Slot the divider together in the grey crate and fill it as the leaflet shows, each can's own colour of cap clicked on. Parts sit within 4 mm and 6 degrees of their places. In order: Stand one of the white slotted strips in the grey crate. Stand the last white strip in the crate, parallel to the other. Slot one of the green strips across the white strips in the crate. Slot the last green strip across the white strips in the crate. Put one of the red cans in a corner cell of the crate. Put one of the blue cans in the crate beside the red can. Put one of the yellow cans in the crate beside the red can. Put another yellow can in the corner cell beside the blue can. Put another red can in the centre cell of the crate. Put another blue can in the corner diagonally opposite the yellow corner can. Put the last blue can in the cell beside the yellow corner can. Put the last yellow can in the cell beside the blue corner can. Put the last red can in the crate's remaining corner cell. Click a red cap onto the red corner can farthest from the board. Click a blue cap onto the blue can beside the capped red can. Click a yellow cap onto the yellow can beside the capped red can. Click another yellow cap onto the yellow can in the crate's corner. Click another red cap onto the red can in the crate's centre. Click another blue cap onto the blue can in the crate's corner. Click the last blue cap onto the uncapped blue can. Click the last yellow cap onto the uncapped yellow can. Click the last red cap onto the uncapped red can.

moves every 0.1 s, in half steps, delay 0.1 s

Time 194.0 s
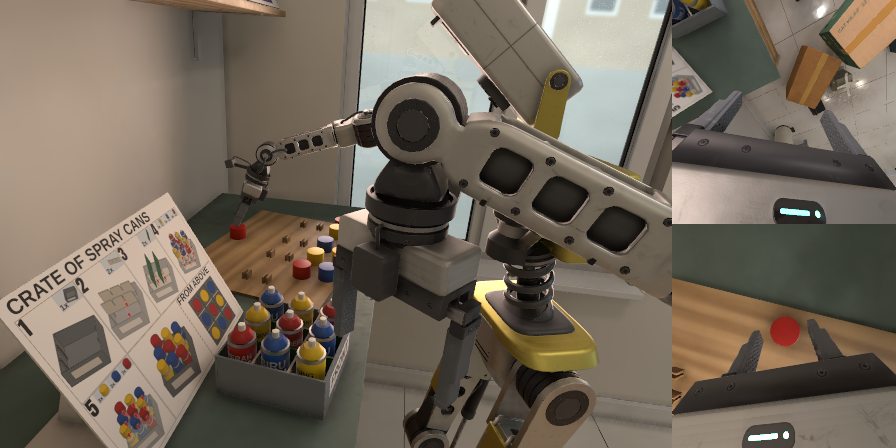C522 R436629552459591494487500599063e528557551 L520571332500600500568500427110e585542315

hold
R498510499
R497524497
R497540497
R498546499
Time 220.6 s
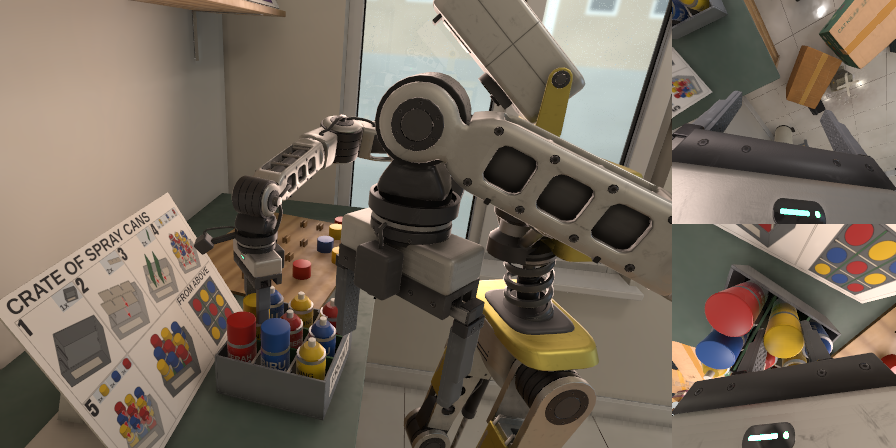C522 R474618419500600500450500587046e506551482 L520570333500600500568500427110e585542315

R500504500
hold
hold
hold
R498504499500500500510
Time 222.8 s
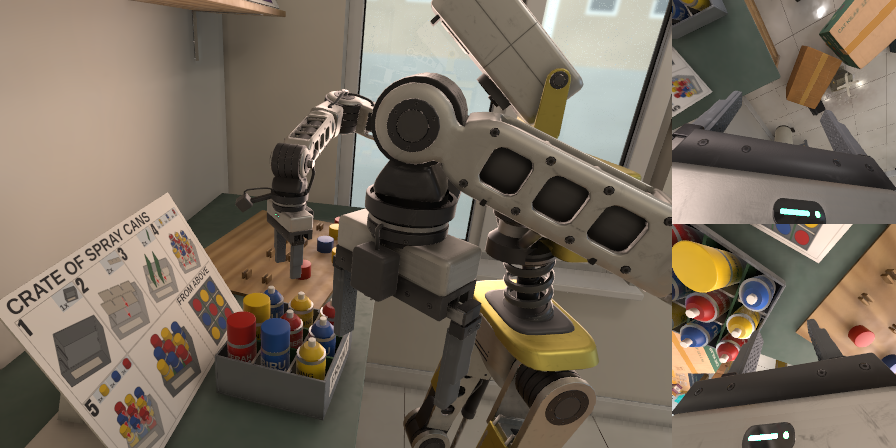C522 R486611449499600500450500587063e508542517 L520571332500600500568500427110e585542315

R536522598
R536520598e547504589
R536520598e554506584
R536520595501500498500e561510582
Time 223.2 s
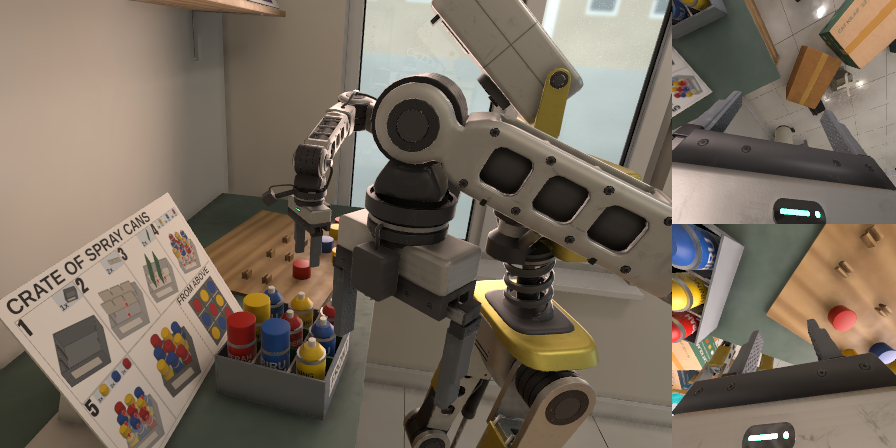C522 R494615471499600500450500587063e517544538 L520570332500600500568500427110e585542315

R535522597
R536520598
R538520597
R536522595
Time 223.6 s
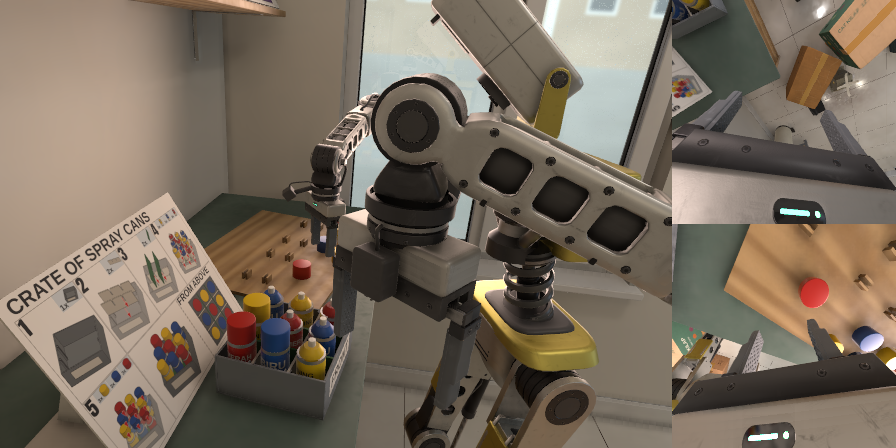C522 R502620493500600500450500587063e533548556 L520571332500600500568500427110e585542315

R535524597
R533526590
R529528579
R519526554
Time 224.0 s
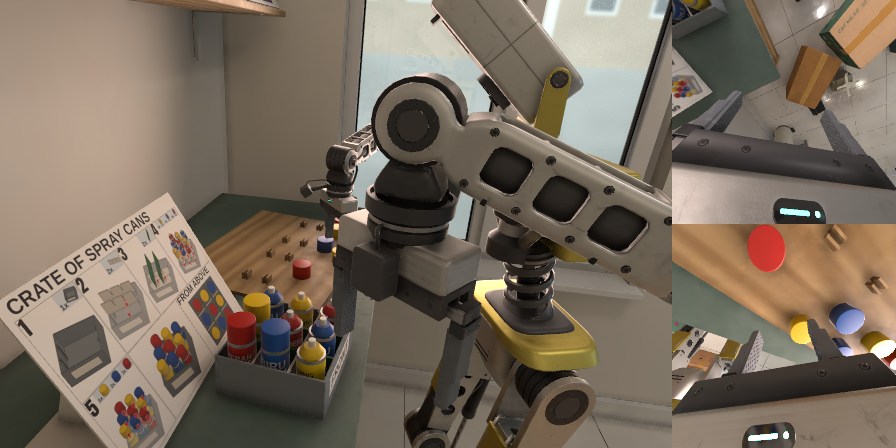C522 R511626515500600500450500587063e559555569 L520570332500600500568500427110e585542315

R511522530
R505512512
R500504503
hold
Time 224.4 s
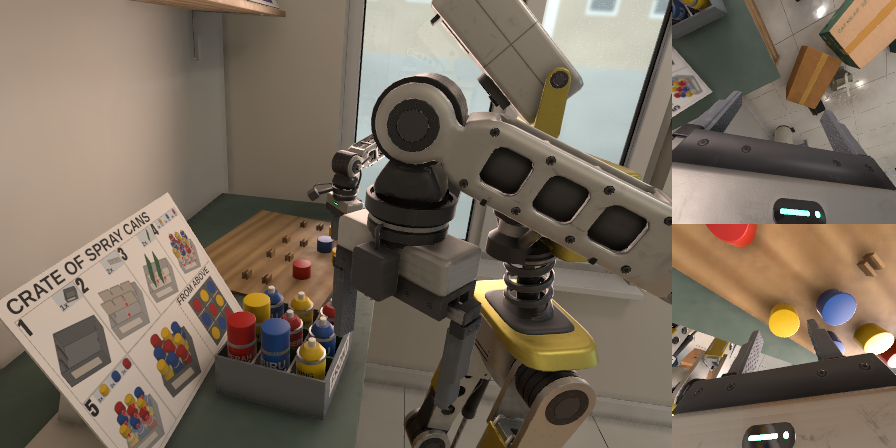C522 R513629521500600500450500587063e563556570 L520571332500600500568500427110e585542315

hold
hold
R500512500
R500526500
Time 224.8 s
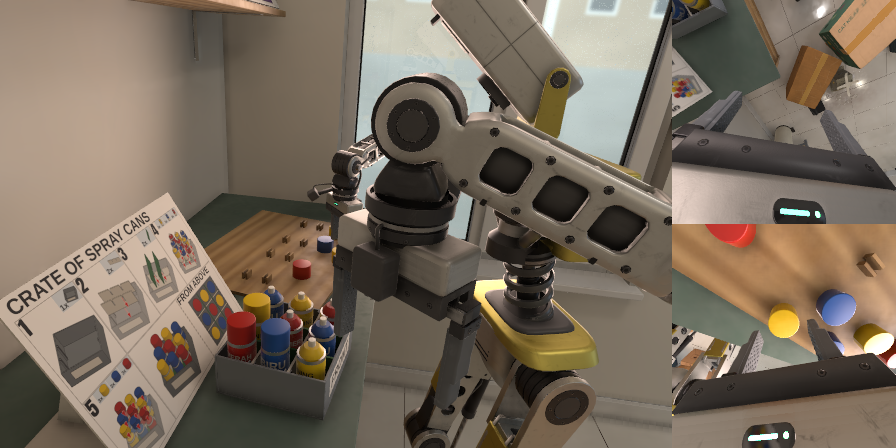C522 R513630521500600500450500587063e562556570 L520571332500600500568500427110e585542315

R498540499
R498548499
R500540500
R502526501
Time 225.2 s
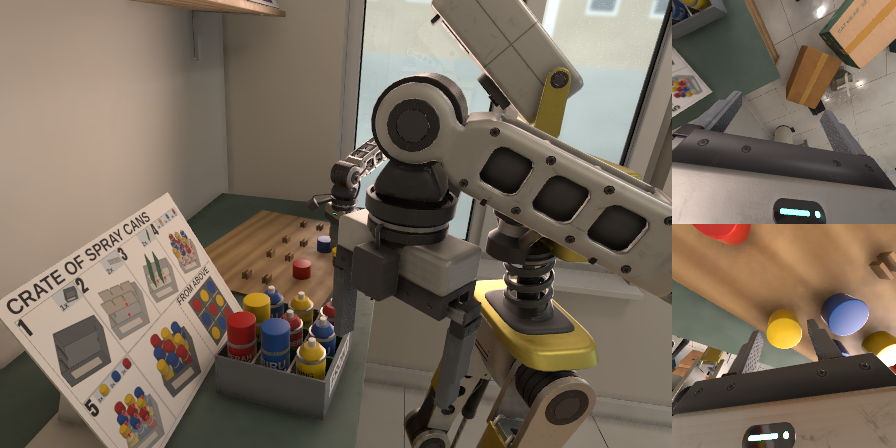C522 R513639521500600500450500587063e558556569 L520571332500600500568500427110e585542315

hold
R500502500
hold
R500500500500500500468
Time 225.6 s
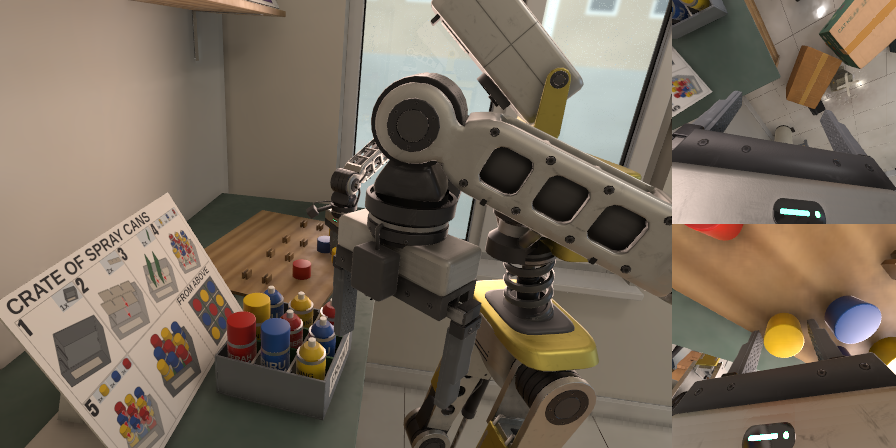C522 R513641521500600500450500587063e558556569 L520571332500600500568500427110e585542315

R500500500
hold
hold
hold
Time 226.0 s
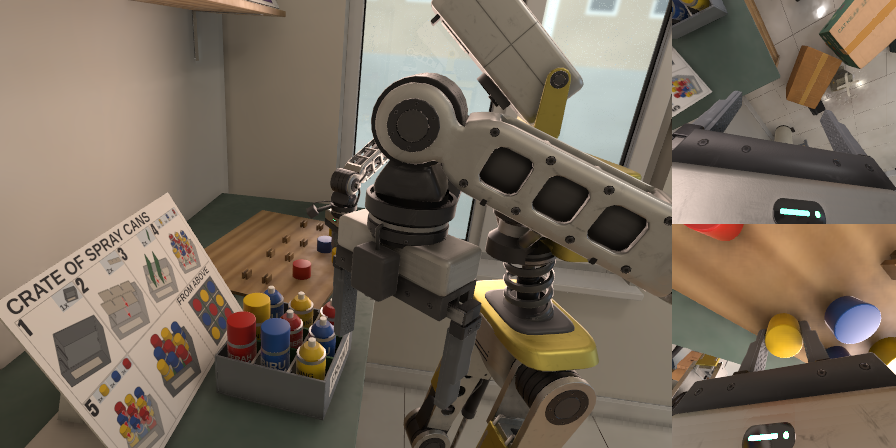C522 R513641521500600500450500587043e558556569 L520571332500600500568500427110e585542315

hold
R500480500
R498460496
R497440473
R494430447
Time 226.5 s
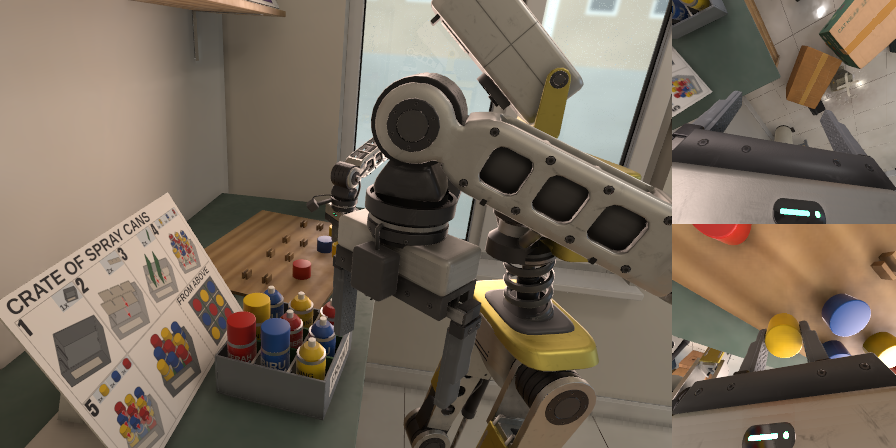C522 R512633519500600500450500587043e559556569 L520570332500600500568500427110e585542315

R493444420
R491464401e408472459
R490474393
R490474393
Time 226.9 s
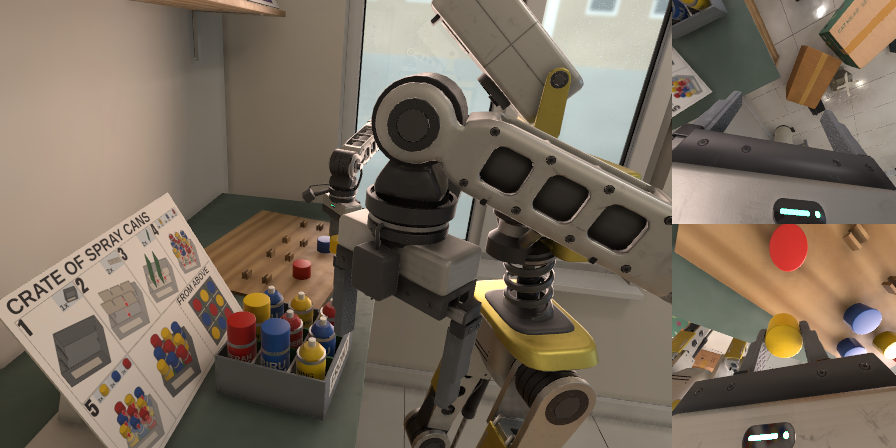C522 R510623499500600501450499587043e541550561 L520571332500600500568500427110e585542315

R490476393
R490476393
R490476393
R490474393e431478405
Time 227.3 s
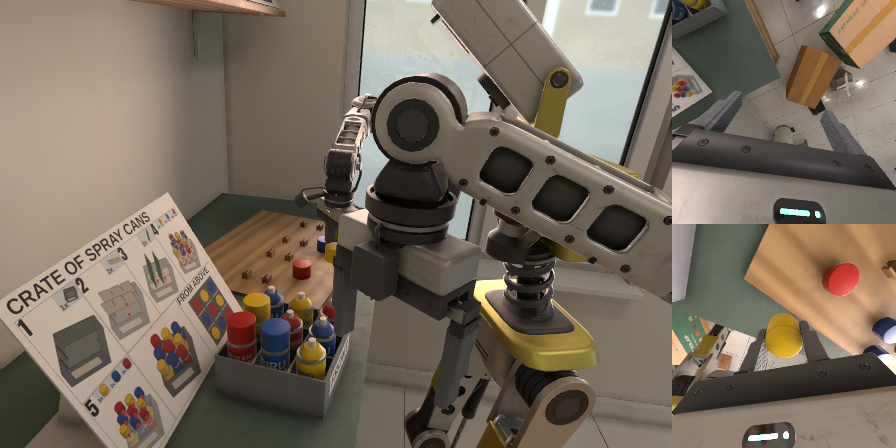C522 R508618475500600501450499587043e521547544 L520571332500600500568500427110e585542315

R490474393e443476407
R490476393e452480403
R490476393
R490474393
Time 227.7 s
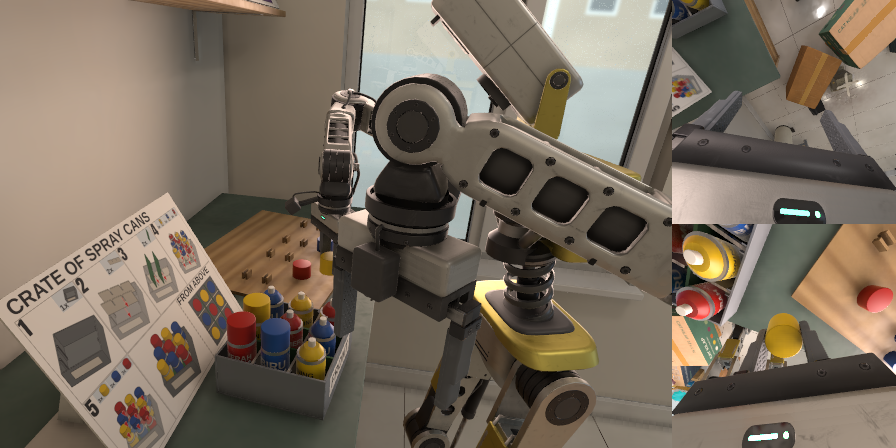C522 R505612451500600501450499587043e509542521 L520571332500600500568500427110e585542315

R492474394
R489476394
R489476394
R490476393
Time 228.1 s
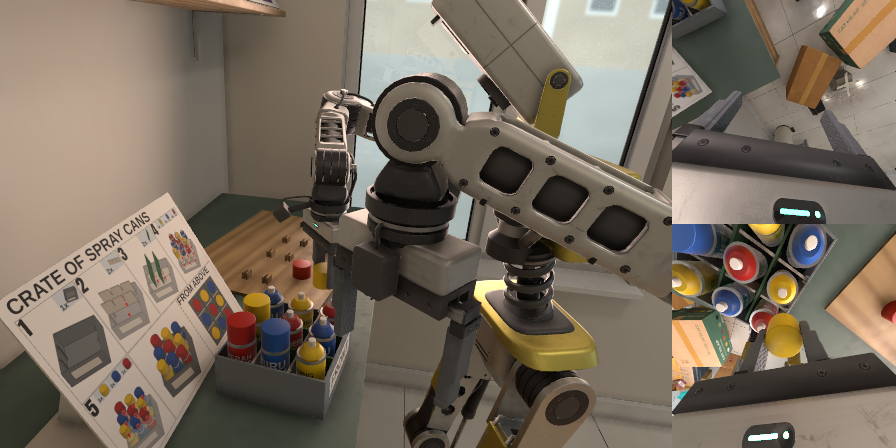C522 R503607431500600501450500587043e506541504 L520571332500600500568500427110e585542315

R490478393
R490482393
R490494399
R493506411
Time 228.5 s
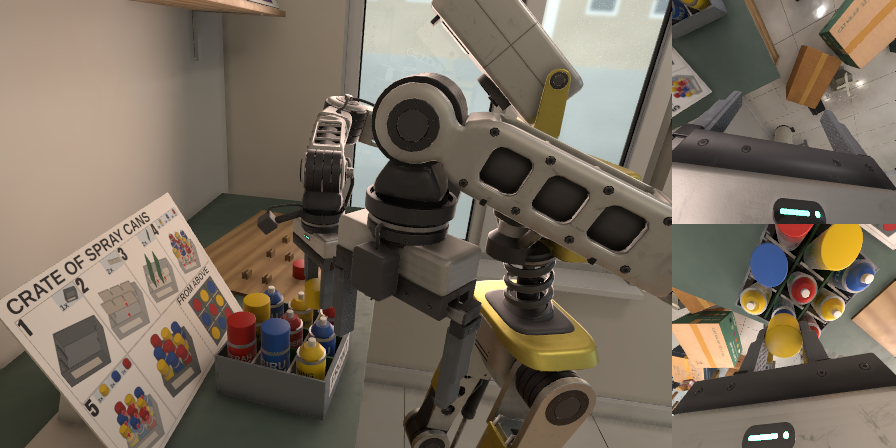C522 R501603404501600501450500587043e509542475 L520571332500600500568500427110e585542315

R493516441
R495522472
R497516492
R497506500
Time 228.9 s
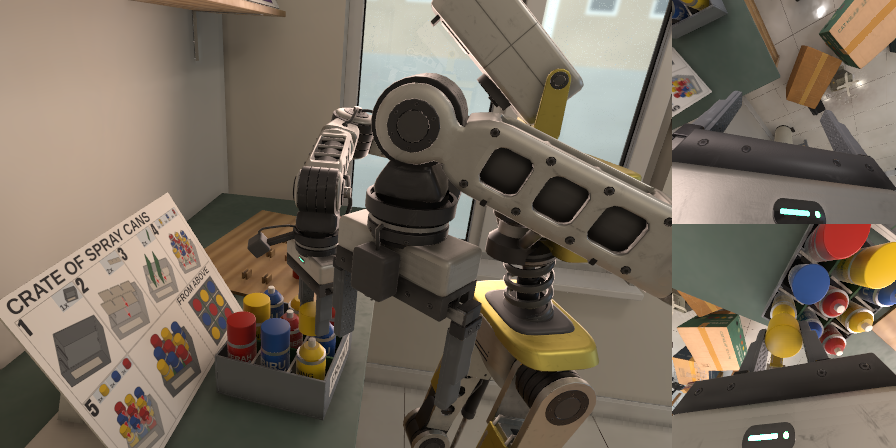C522 R500607396500600500450500587043e512545466 L520571332500600500568500427110e585542315

hold
hold
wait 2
R500514500
R502528501
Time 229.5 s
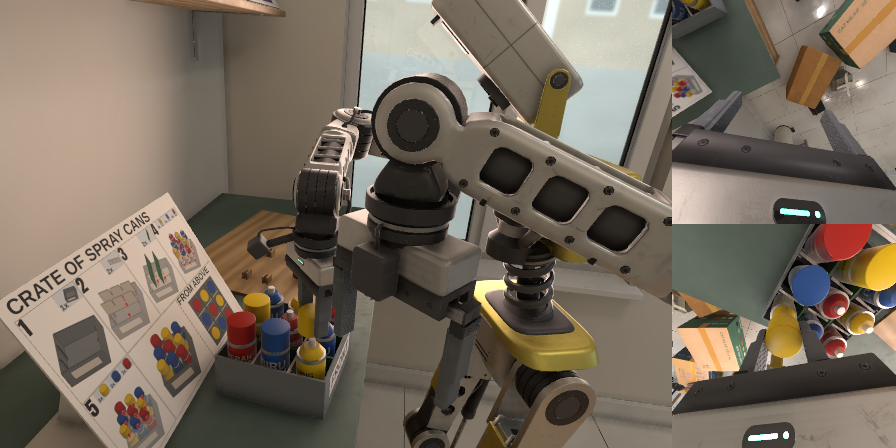C522 R500607396500600500450500587043e512545467 L520571332500600500568500427110e585542315

R503540500498500499500
R500542500
R500534500
R500524500
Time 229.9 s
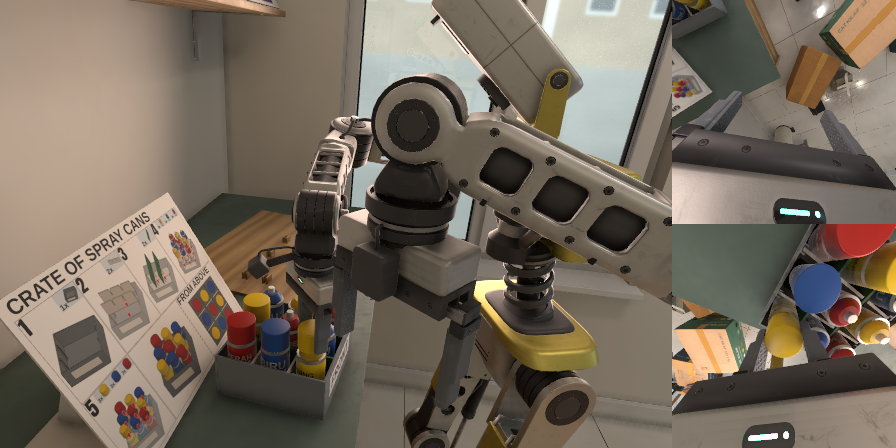C522 R500615396501600500450501587044e511549467 L520571332500600500568500427110e585542315

R500518500
R500518500
R501520498
R500526500
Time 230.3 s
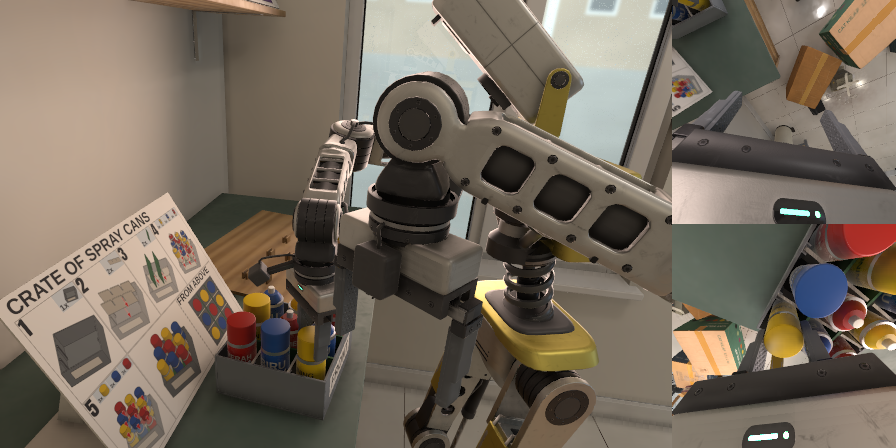C522 R500618396500600499450501587045e512551466 L520570333500600500568500427110e585542315

R502528501
R502530501
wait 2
R502524501
R502516501
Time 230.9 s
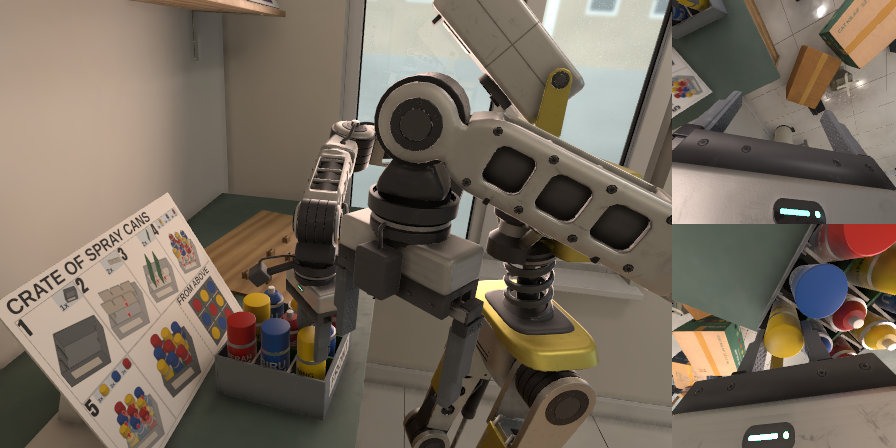C522 R500618396500600500450500587046e512551466 L520570333500600500568500427110e585542315

R502510501
R503506500
R503504500
hold
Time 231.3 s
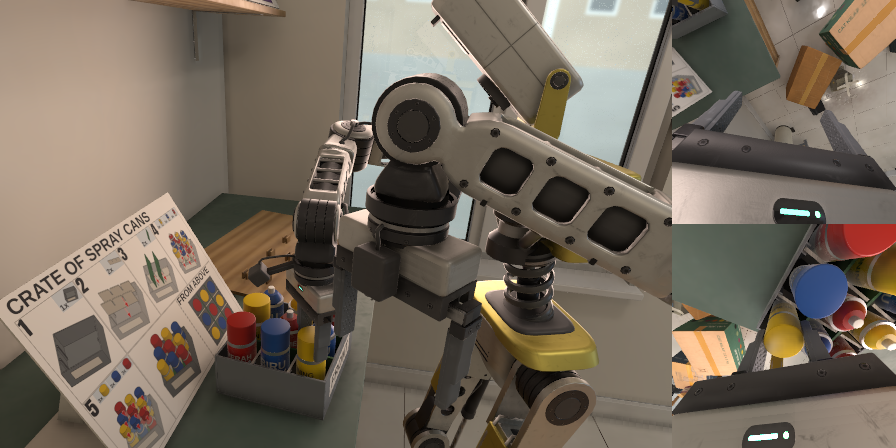C522 R500618396500600500450500587046e512551466 L520571332500600500568500427110e585542315

hold
R500504500500500497510
hold
R503504500
hold
